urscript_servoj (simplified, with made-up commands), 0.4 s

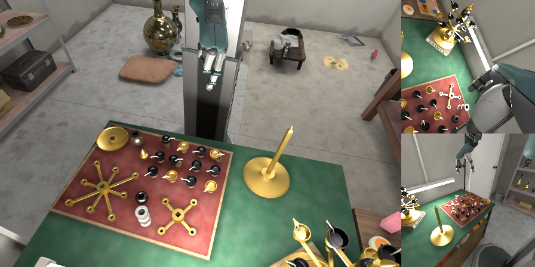R joints -18 29 136 -12 -16, 432 128 409, -10 -21 -97, 83 51 -20, 56, tips 15 -2 124, 15 94 126, 6 44 74. Torso joints 970. Base. Camera 844 251 700, -61 -19 -77, -33 94 3
servoj([-0.3186, 0.5143, 2.3798, -0.2116, -0.2873])
rq_move(107)
set_thumb([0.015, -0.002, 0.124])
set_index([0.015, 0.094, 0.126])
set_middle([0.006, 0.044, 0.074])
set_torso([0.970])
set_base([0.000, 0.000, 0.0000])

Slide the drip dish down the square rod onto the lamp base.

servoj([-0.0640, 0.7851, 2.3406, -0.5157, -0.0375])
rq_move(108)
set_thumb([0.015, -0.001, 0.125])
set_middle([0.006, 0.044, 0.075])
set_base([0.000, 0.000, -0.0004])
